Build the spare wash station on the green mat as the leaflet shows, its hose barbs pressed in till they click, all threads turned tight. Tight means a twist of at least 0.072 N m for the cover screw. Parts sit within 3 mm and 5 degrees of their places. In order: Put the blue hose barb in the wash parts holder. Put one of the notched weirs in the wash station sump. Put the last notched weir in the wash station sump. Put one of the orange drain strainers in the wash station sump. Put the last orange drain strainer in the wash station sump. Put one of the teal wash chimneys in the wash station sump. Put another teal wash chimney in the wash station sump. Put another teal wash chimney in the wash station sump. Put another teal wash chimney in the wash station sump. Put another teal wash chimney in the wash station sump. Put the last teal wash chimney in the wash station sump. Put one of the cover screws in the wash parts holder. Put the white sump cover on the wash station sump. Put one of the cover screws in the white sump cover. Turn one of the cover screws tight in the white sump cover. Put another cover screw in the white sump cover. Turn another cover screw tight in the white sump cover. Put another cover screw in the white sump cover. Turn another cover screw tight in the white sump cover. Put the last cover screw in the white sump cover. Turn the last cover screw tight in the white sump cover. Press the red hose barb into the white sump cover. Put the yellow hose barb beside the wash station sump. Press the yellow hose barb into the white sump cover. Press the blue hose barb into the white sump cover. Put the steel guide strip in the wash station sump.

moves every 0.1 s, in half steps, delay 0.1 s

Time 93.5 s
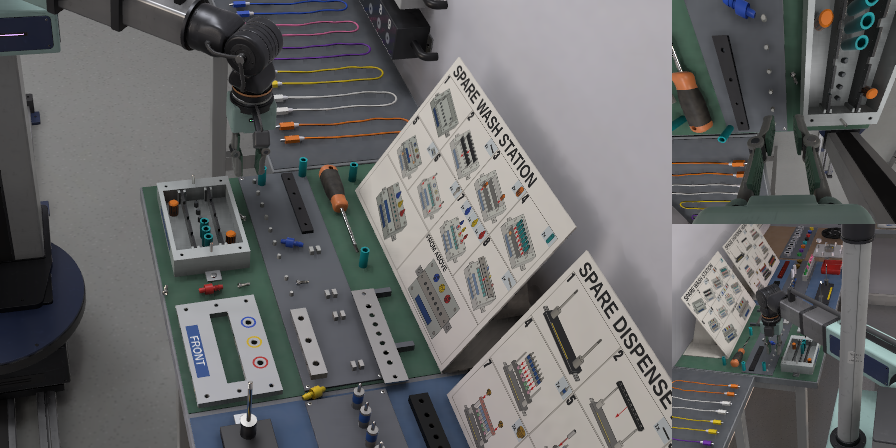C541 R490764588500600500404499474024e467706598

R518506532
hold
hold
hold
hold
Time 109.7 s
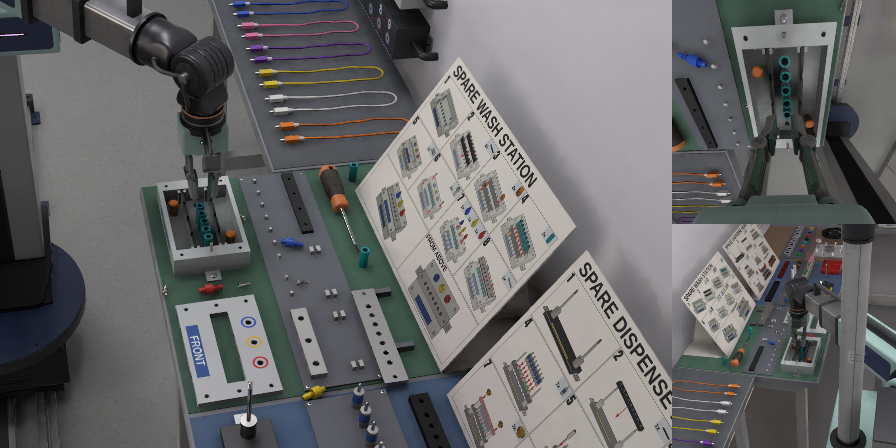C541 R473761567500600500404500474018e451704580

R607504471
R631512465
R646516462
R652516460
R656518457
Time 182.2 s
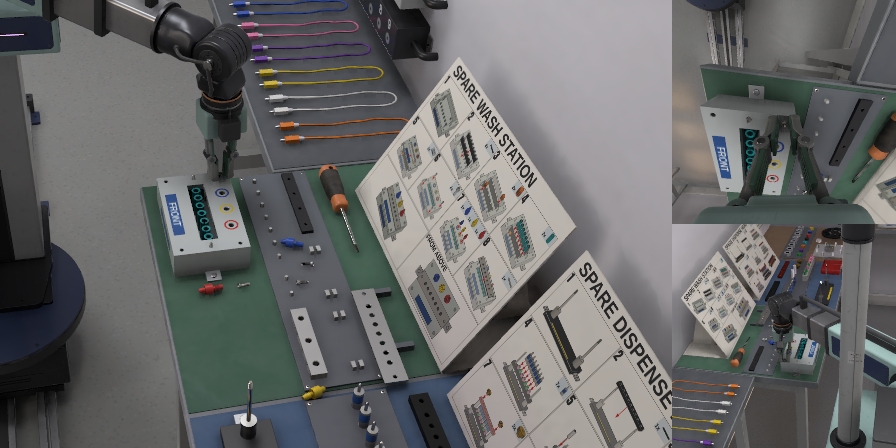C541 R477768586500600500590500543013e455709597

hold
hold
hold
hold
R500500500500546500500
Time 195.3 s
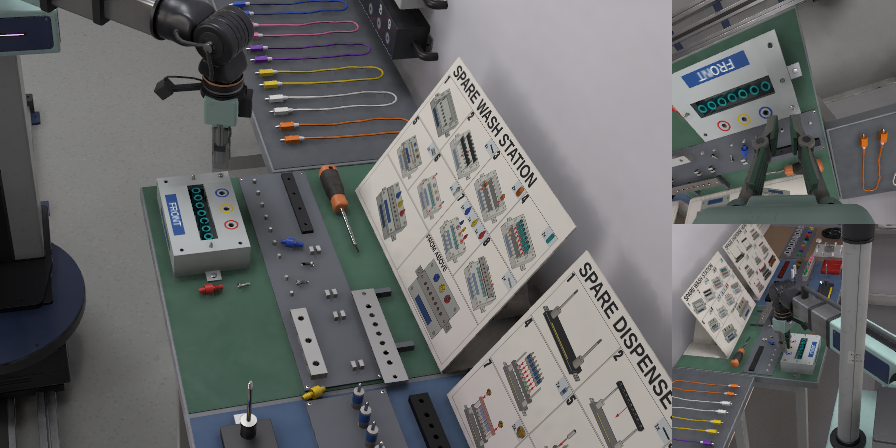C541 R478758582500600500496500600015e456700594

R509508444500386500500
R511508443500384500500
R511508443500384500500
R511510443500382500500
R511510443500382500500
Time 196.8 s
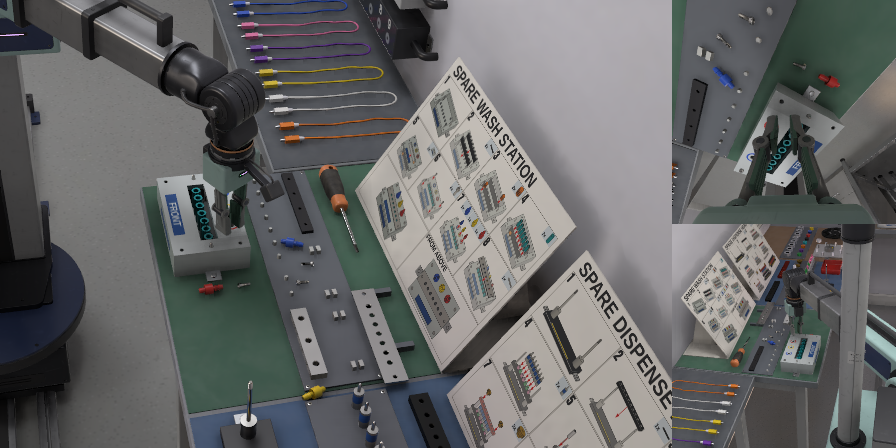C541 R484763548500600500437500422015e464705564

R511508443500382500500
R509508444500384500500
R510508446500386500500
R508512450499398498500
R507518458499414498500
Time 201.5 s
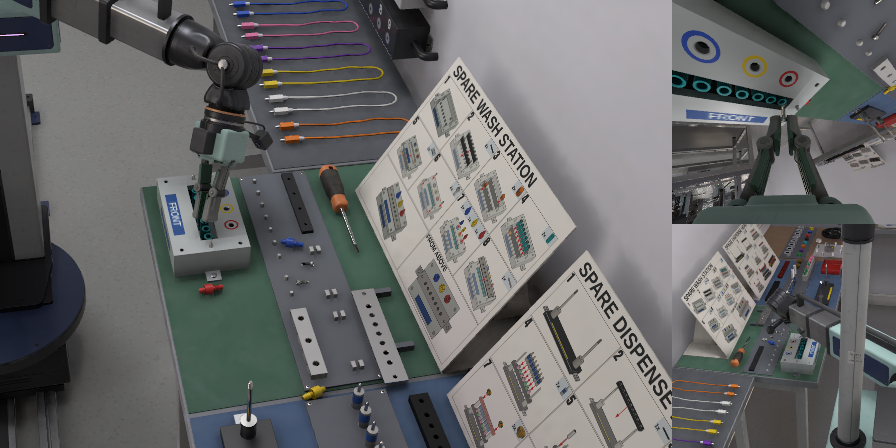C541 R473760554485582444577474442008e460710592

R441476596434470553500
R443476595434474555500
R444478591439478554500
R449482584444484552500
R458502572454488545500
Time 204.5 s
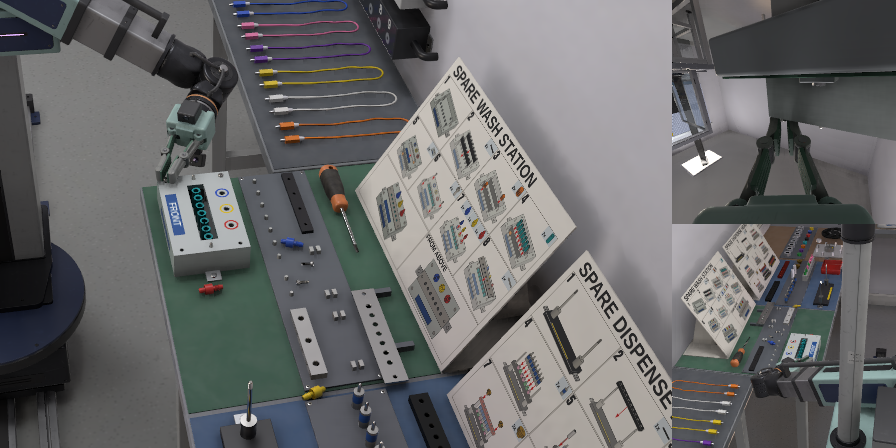C541 R456768582475515404597500475008e447748639

R500498500500500500510
R500498500500500500506
hold
hold
hold
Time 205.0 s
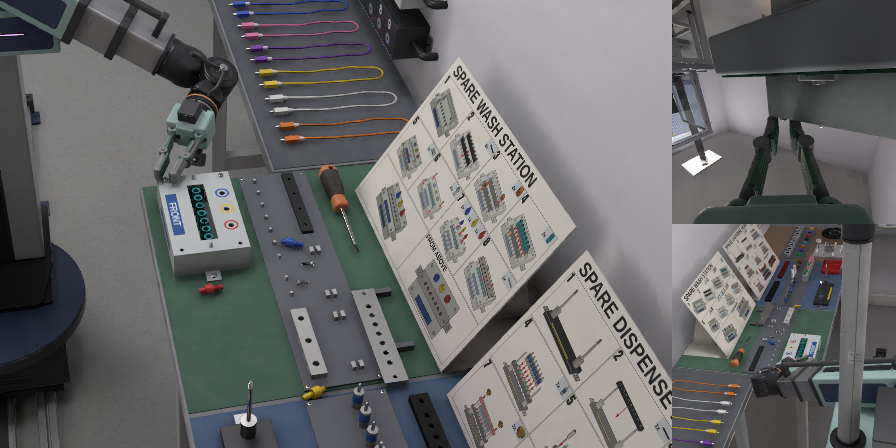C541 R456767582475515404597500475014e448748639

hold
R500496500
R500484500
R500468500
R500452500504500502500
R500452500514498504500
R499464498530496509500
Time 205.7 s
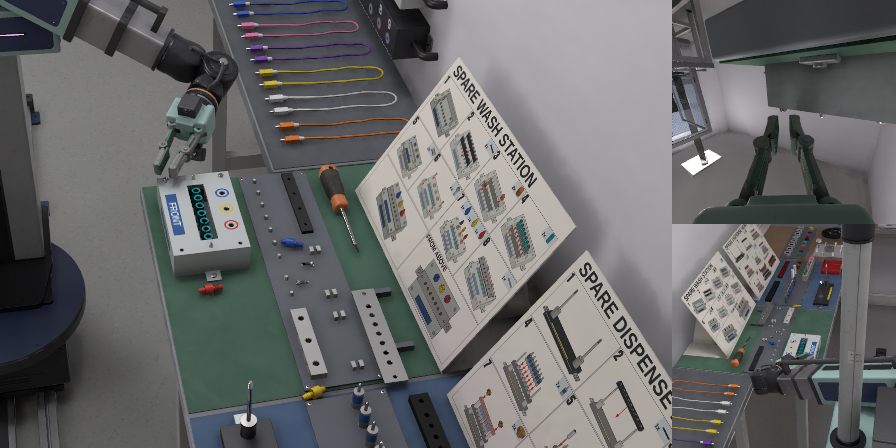C541 R456763582475516405597501475014e447744639

R499484496552490514500
R498500494577482523500
R497508493595474526500
R498510494607464525500
R499510496612454521500
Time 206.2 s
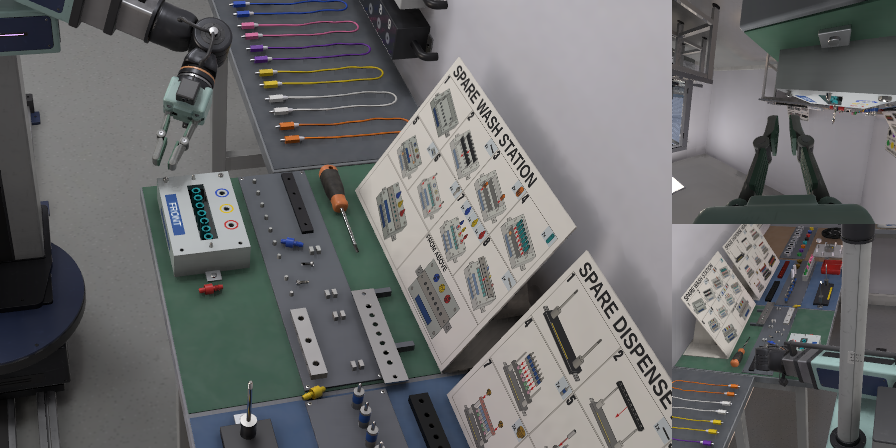C541 R455760581478548415597520486014e444726634

R500510497611446514500
R500508497610440506500
R502506499606438497500
R502504499591442491500
R502502499571454489500
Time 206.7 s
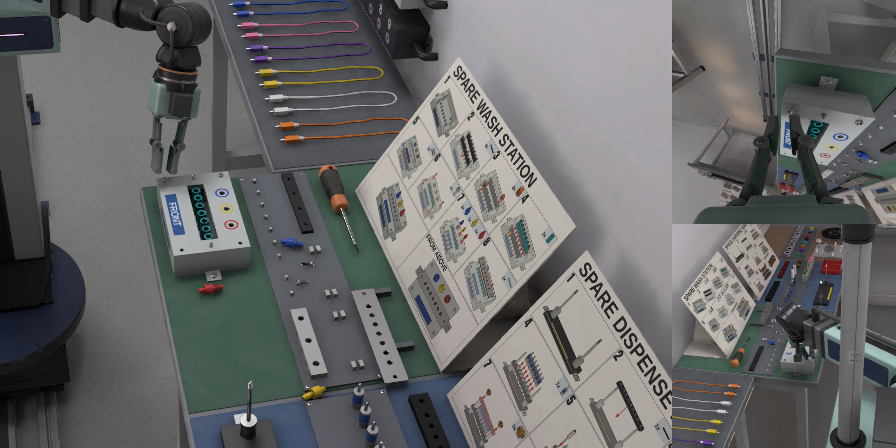C541 R455762580491594467590522538014e437706609

R503500500548468490500
hold
hold
hold
hold
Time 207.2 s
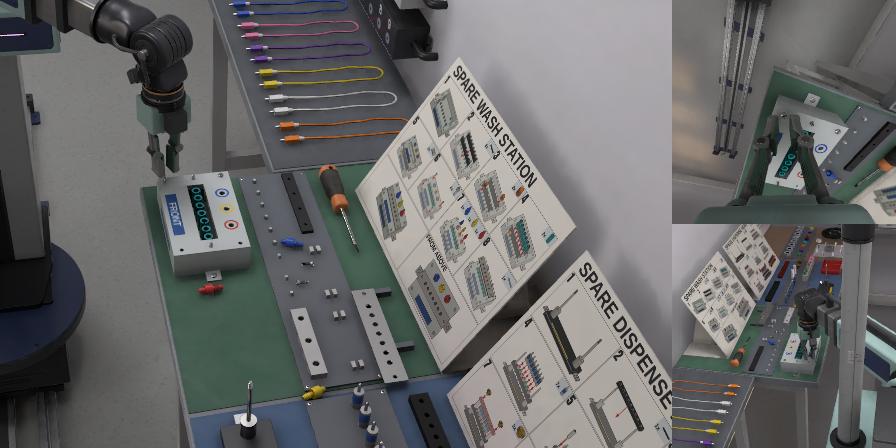C541 R455762580500600499579500561014e434704594

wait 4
R497516500501500502500
R497530500
R499534498
R500528500
hold
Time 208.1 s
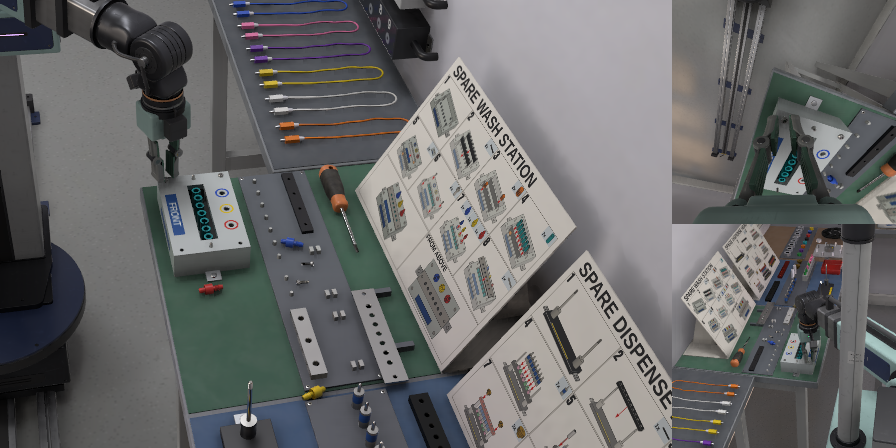C541 R455766580500600500579500561014e434707593

hold
hold
R500502500500500500486
hold
hold
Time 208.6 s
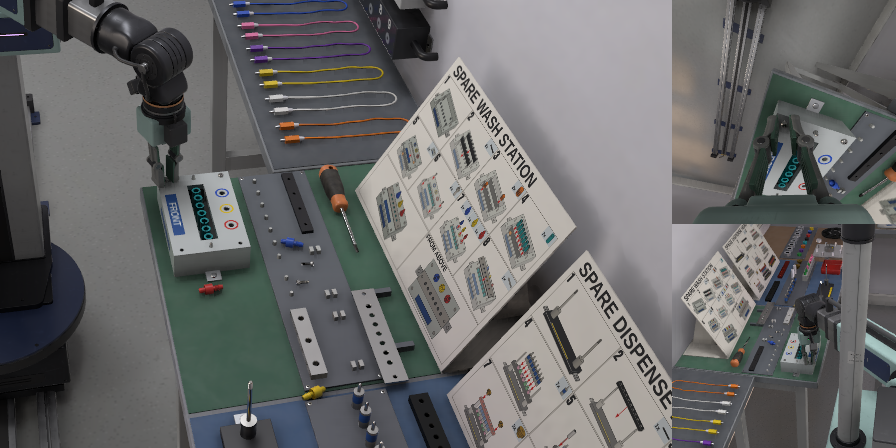C541 R455768580500600500579500561013e434708593

hold
hold
hold
R500500500500548500500
R500500500500596500500
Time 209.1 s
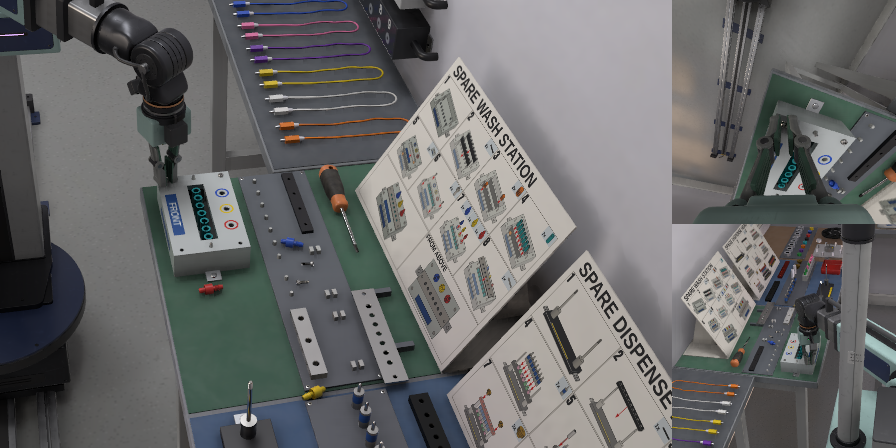C541 R455768580500600500580500561007e434708593

R499500498500636500500
R499500498500650500500
R499500498500654500500
R499500498498656501500
R499500498500656503500
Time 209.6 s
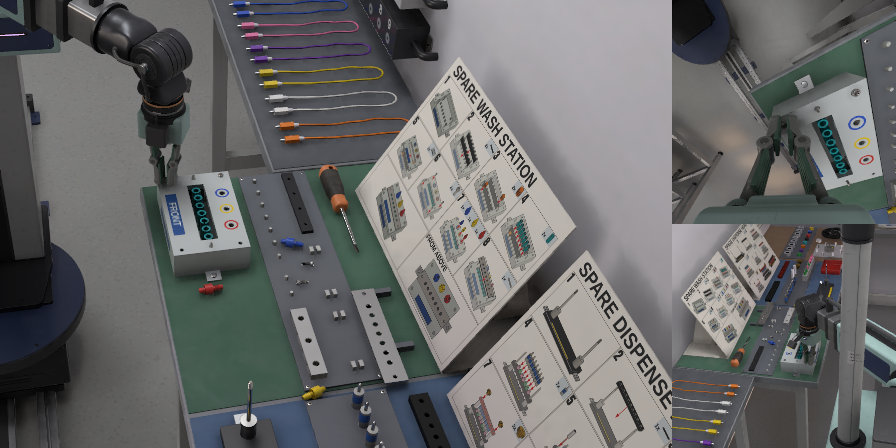C541 R455768580500600500596500473007e434708593

R497500500500658503500
R497500500501658502500
R497500500500658500500
R497500500500656500500
R497500500501656502500
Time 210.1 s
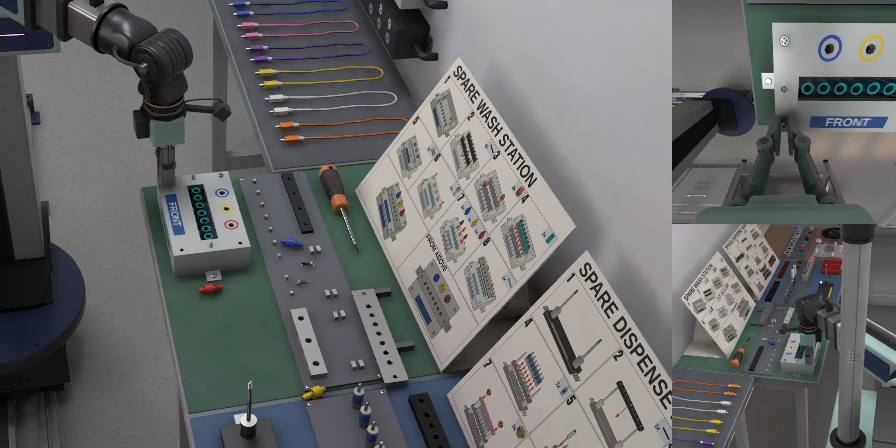C541 R455768580500600500520500402007e434708594

R497500500501658502500
R497500500501658502500
R496500501501658502500
R497500503500658500500
R497500503500658500500
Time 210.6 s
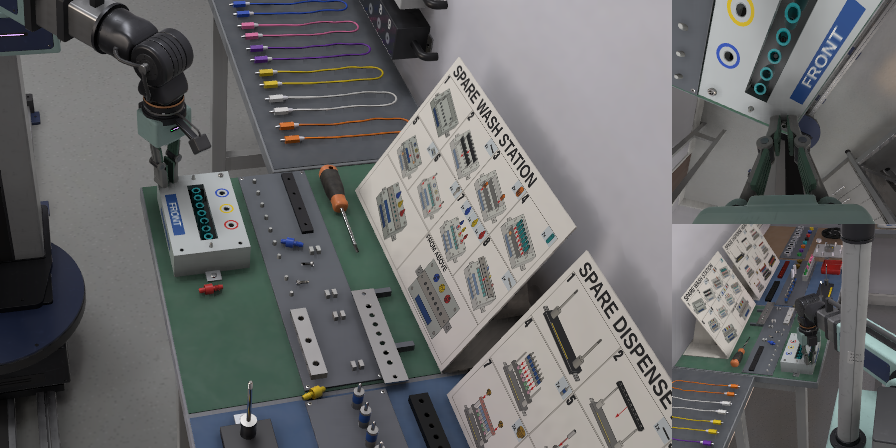C541 R455768580500600500423500436007e434708593

R497500503500658500500
R498500501500658500500
R498500501500658500500
R498500501500658500500
R498500501500658500500
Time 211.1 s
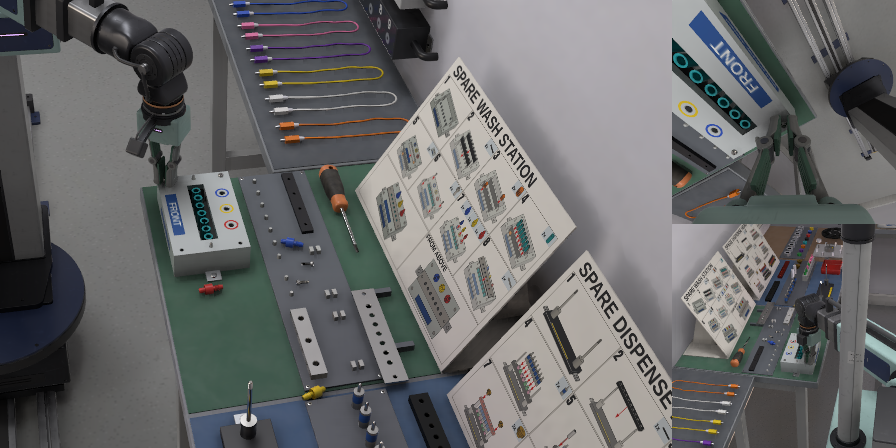C541 R455768580500600500408500539007e434708593

R498500501500658500500
R498500501501658502500
R498500501500658500500
R498500501500650500510
R500500500500610500506
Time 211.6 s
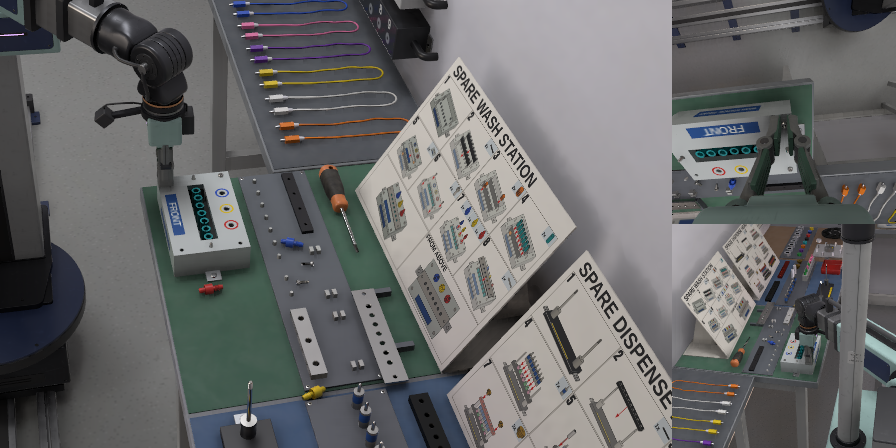C541 R455768580500600500491500600008e434708594

R500500500500564500500
hold
hold
hold
hold
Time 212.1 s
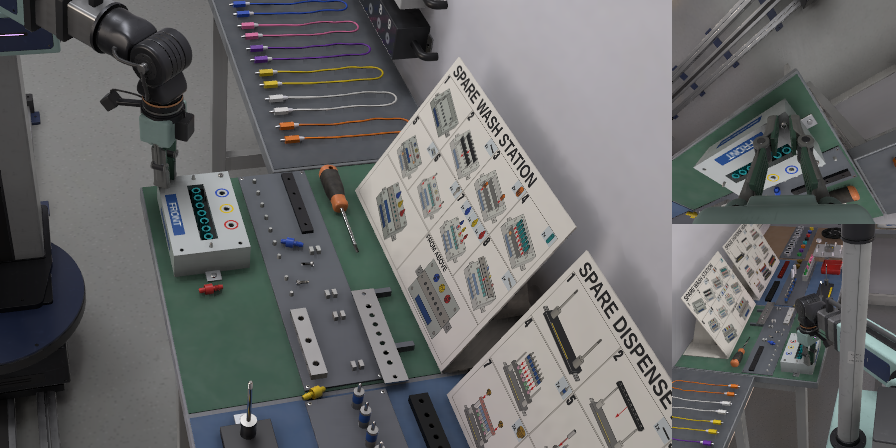C541 R455768580500600500529500596014e434708594

R500500500500454500500
R500500500500408500500
R500500500500370500500
R500500500500358500500
R500500500500354500500
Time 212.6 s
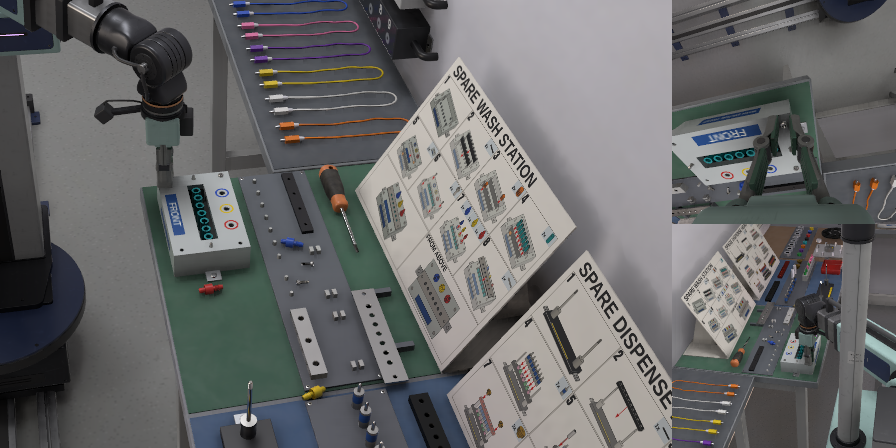C541 R455768580500600500482500598014e434708594

R500500500500352500500
R500500500500352500500
R500500500500352500500
R500500500500352500500
R500500500500352500500
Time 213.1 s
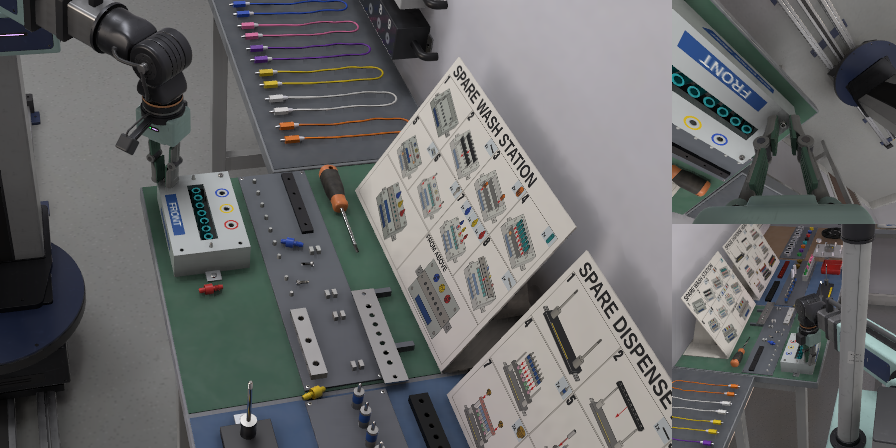C541 R455768580500600500407500536014e434708594

R500500500500352500500
R500500500500352500500
R500500500500352500500
R500500500500352500500
R500500500500354500500
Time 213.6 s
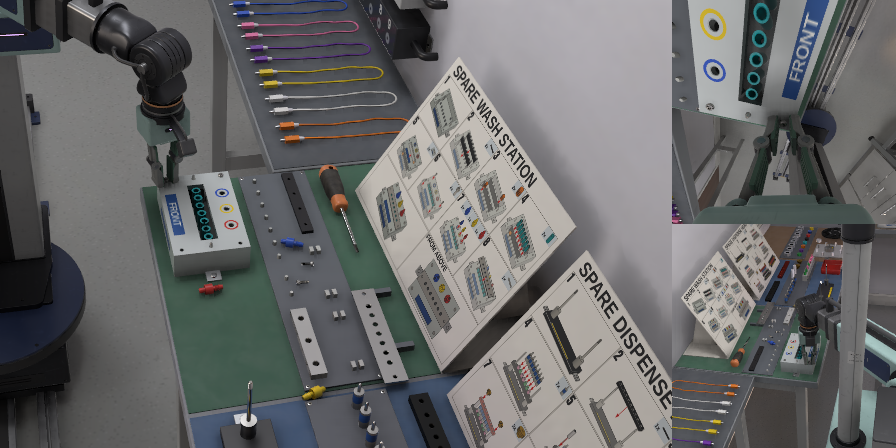C541 R455768580500600500421500438014e434708594

R500500500500354500500
R500500500500352500500
R500500500500352500500
R500500500500352500500
R500500500500352500500
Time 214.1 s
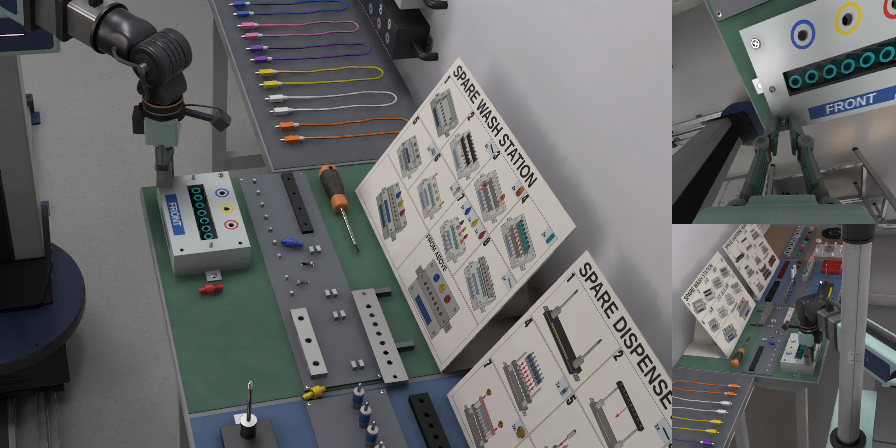C541 R455768580500600500512500401014e434708593

R500500500500352500500
R500500500500352500500
R500500500500352500500
R500500500500352500500
R500500500500352500500
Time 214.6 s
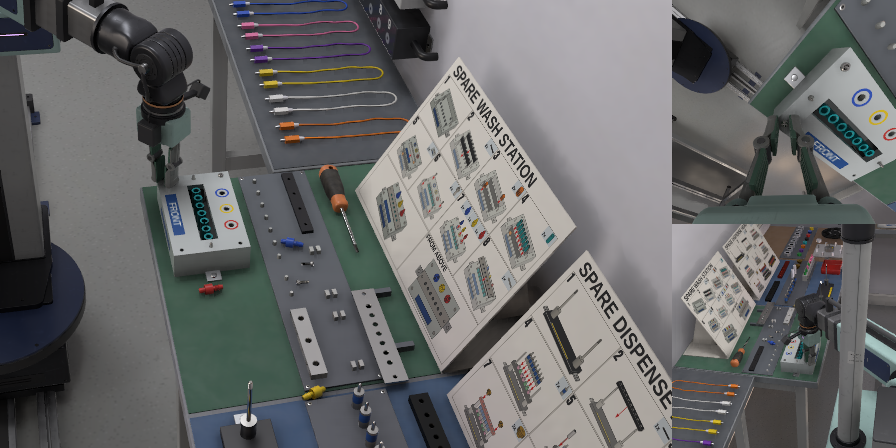C541 R455768580500600500591501459014e434708593

R500500500500360500500
R500500500500398500500
R500500500500442500500
hold
R500500500502494499486
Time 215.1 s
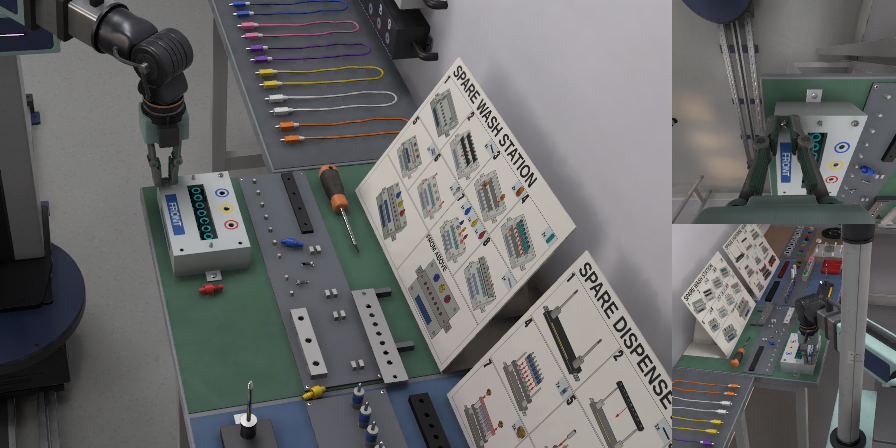C541 R455768580499600500595501532014e434708594

hold
hold
R498500501500500500500
hold
hold
R497500500500546500500
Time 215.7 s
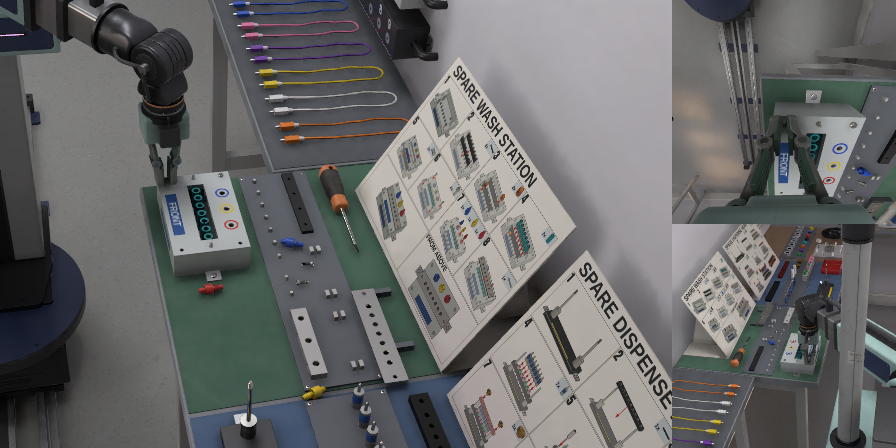C541 R455768580500600501594500533008e434708593

R497500500500592500500
R497500500498630501500
R497500500498642501500
R497500500498648501500
R497500500501648502500
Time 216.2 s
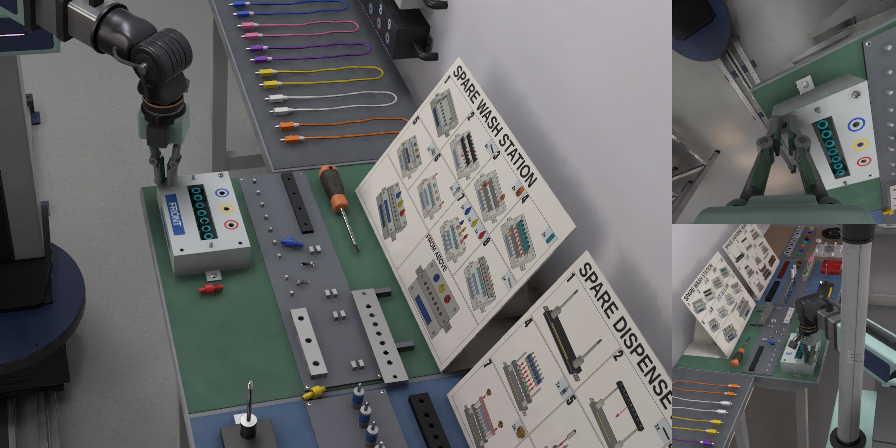C541 R455768580500600500597500477008e434708594

R497500500501650502500
R497500500501650502500
R497500500500650503500
R497500500500650503500
R497500500501650502500
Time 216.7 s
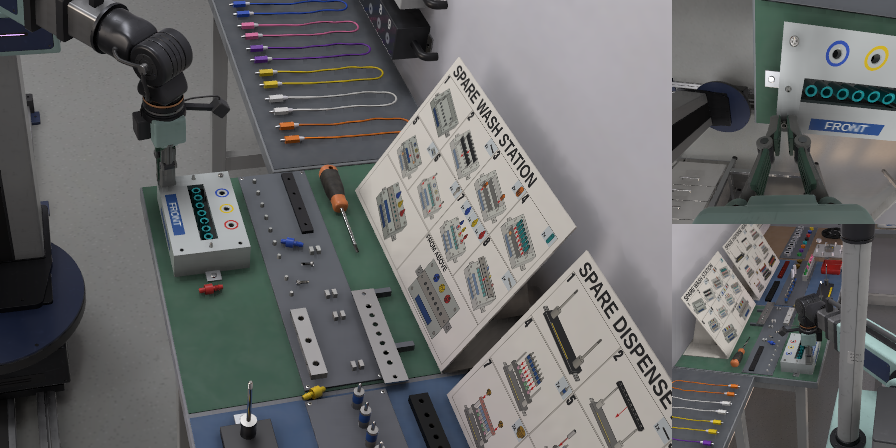C541 R455768580500600500531500405008e434708593

R497500500500650500500
R497500500500650500500
R498500501500650500500
R498500501501650502500
R498500501500650500500
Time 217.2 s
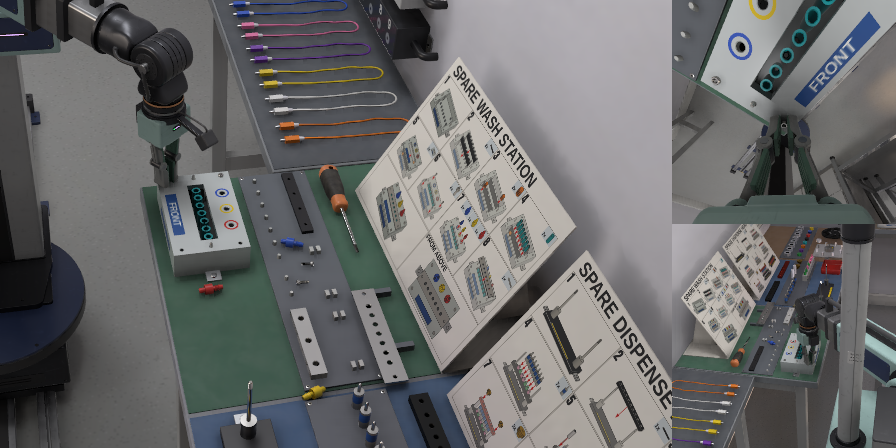C541 R455768580500600500434500425008e434708594

R498500501500650500500
R498500501500650500500
R498500501500648500500
R498500501500648500500
R498500501500648500500
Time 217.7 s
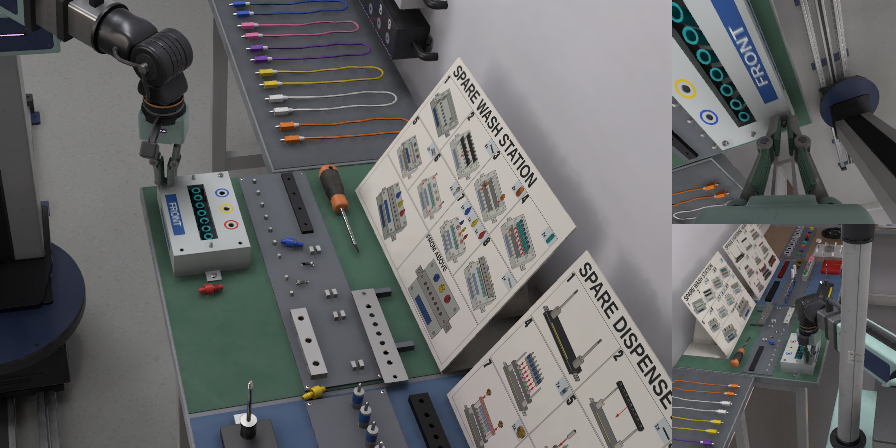C541 R455768580500600500402500518008e434708594

R498500501500648500500
R498500501500648500500
R498500501500648500500
R498500501500648500500
R498500501500642500510
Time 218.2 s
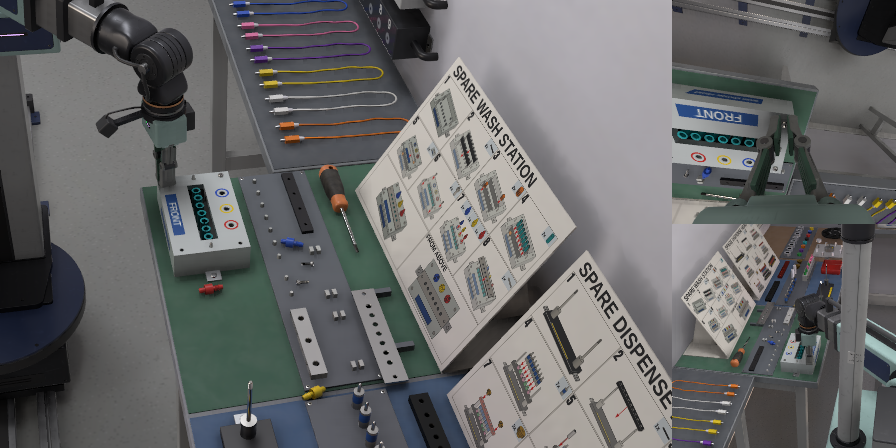C541 R455768580500600500464500593008e434708594

R498500501500602500506
R498500501500558500500
hold
hold
R502500499
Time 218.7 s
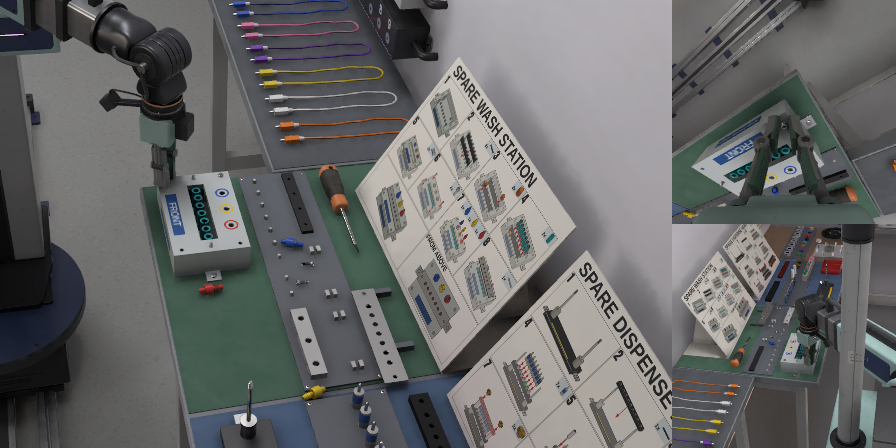C541 R455768580500600500528500596014e434708594

hold
hold
R500500500500454500500
R500500500500408500500
R500500500500372500500
R500500500500358500500
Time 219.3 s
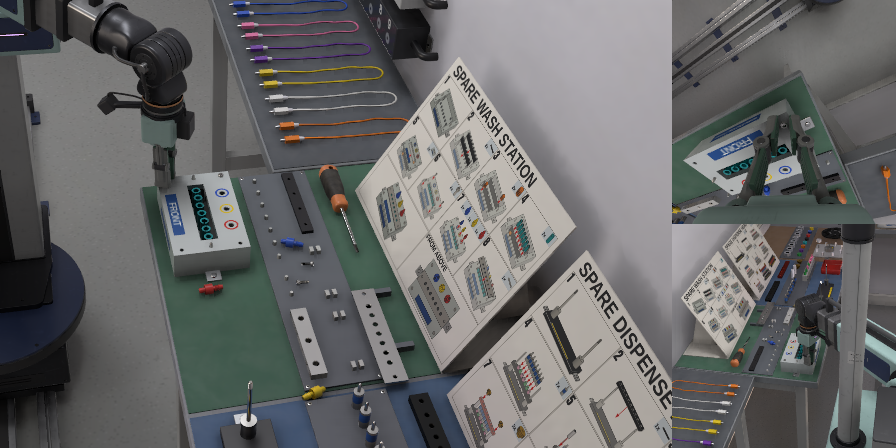C541 R455768580500600500510500599014e434708594

R500500500500354500500
R500500500500352500500
R500500500500352500500
R500500500500352500500
R500500500500354500500
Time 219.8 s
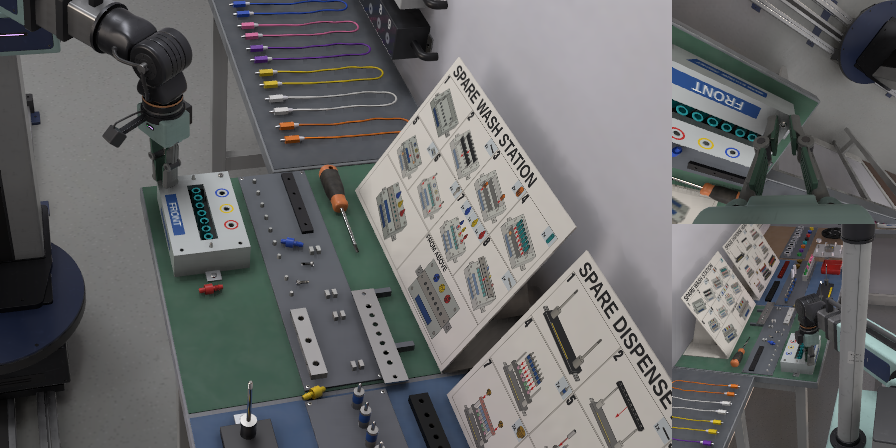C541 R455768580500600500422500562014e434708594

R500500500500354500500
R500500500500352500500
R500500500500352500500
R500500500500352500500
R500500500500352500500
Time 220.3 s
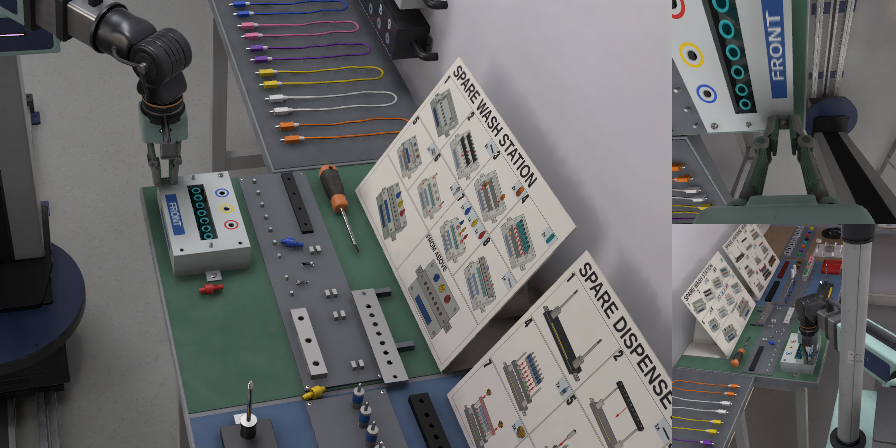C541 R455768580500600500406500465014e434708594

R500500500500352500500
R500500500500352500500
R500500500500352500500
R500500500500352500500
R500500500500352500500
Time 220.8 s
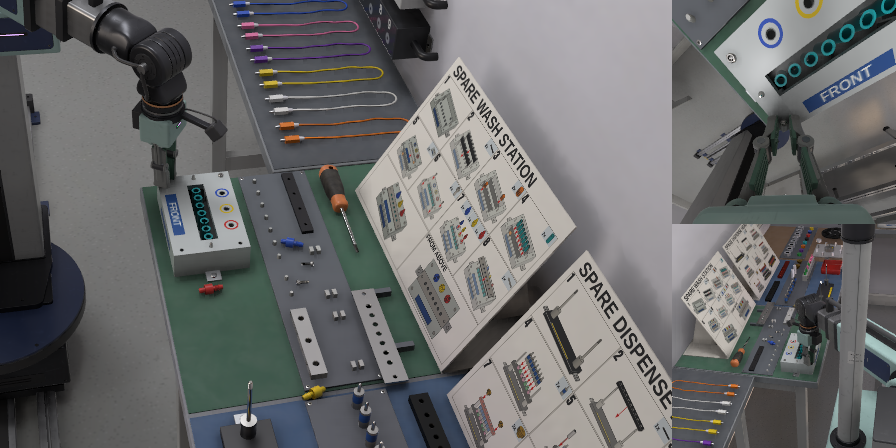C541 R455768580500600500481500402014e434708594

R500500500500352500500
R500500500500352500500
R500500500500352500500
R500500500500352500500
R500500500500352500500
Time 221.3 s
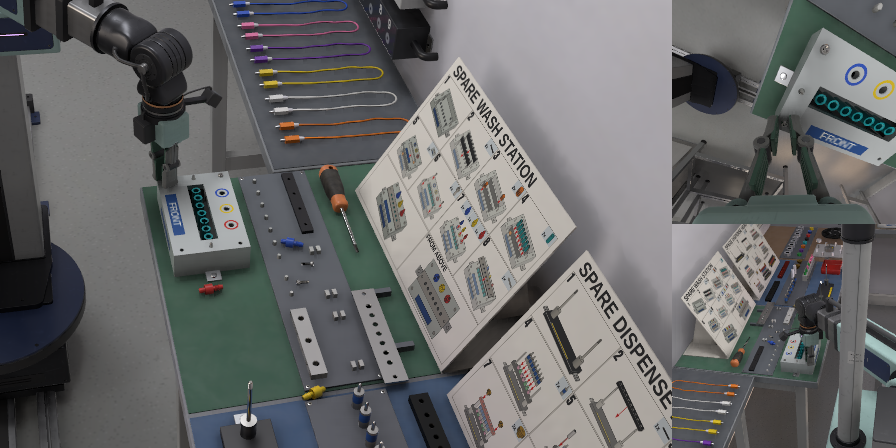C541 R455768580500600500574500433014e434708593

R500500500500352500500
R500500500500360500500
R500500500500398500500
hold
hold
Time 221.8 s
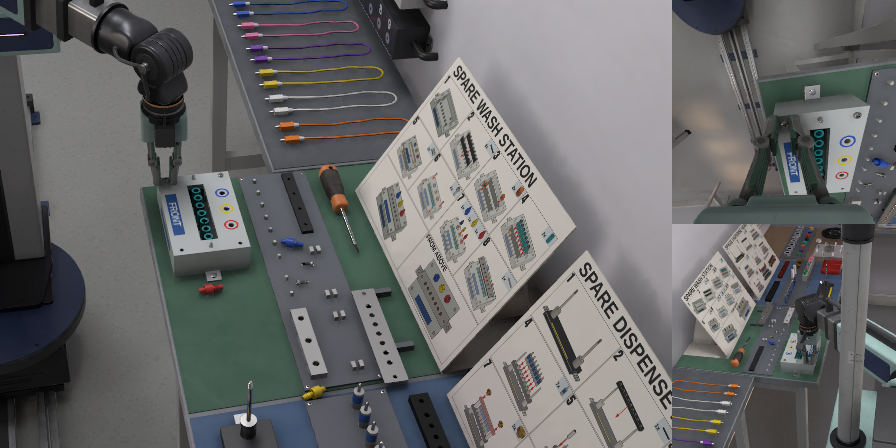C541 R455768580499600500597501524014e434708594

R500500500500494500486
hold
hold
R499500498500500500500
hold
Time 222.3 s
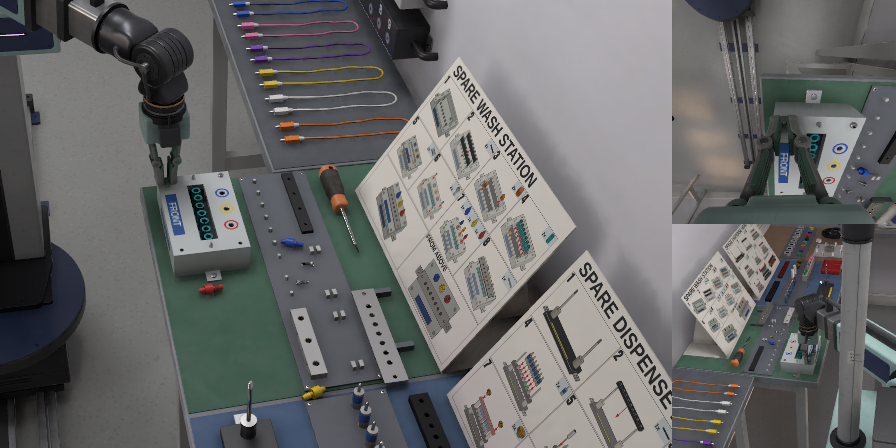C541 R455768580500600500594500533008e434708594

hold
R499500498500546500500
R499500498500592500500
R499500498500630500500
R497500500500642500500
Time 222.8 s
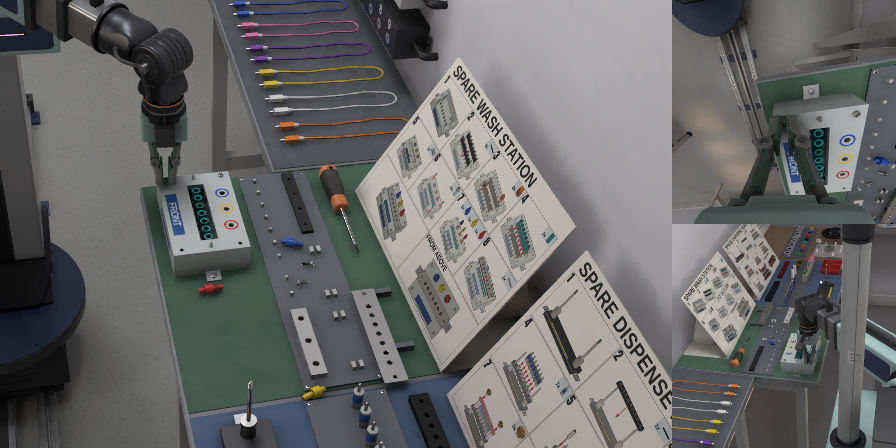C541 R455768580500600500600500506007e434708593

R497500500500648500500
R497500500500648500500
R497500500500650503500
R497500500500650503500
R497500500501650502500
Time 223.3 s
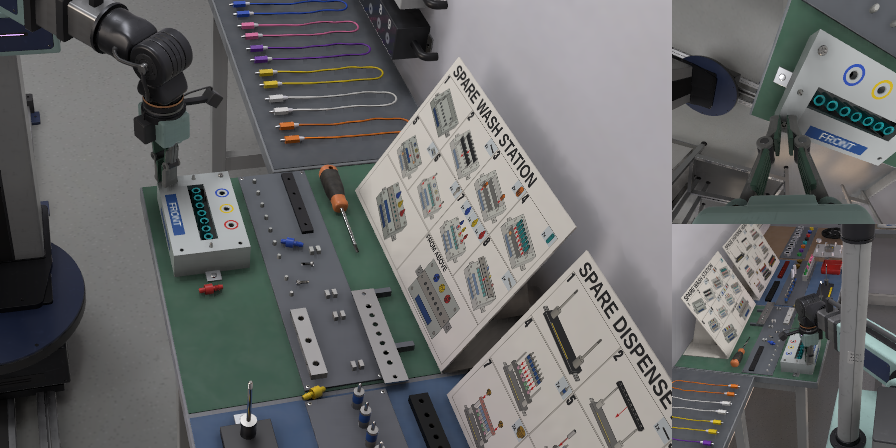C541 R455768580500600500558500419007e434708594

R497500500500650500500
R497500500500650500500
R497500500501650502500
R497500500501650502500
R497500500501650502500
